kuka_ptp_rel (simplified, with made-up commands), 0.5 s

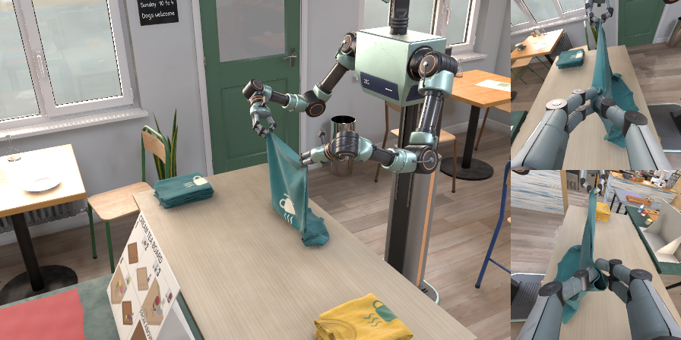R joints 21 22 95 78 -95 11, 535 -162 342, 13 83 -55, 97 0 23, 0, tips 0 -5 142, 12 7 144, -12 6 145. L joints 22 19 95 76 -96 12, 537 151 342, 12 -83 -55, -97 1 -23, 0, tips 0 5 146, 12 -6 148, -12 -4 147. Torso joints 858. Base. Camera 1296 1444 1035, -36 -83 -43, -91 42 -4

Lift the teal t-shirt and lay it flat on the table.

R: PTP_REL {A1 5.81, A2 -4.86, A3 -14.65, A4 -7.40, A5 0.38, A6 -8.76}
L: PTP_REL {A1 5.49, A2 -4.54, A3 -14.31, A4 -7.41, A5 1.06, A6 -8.61}
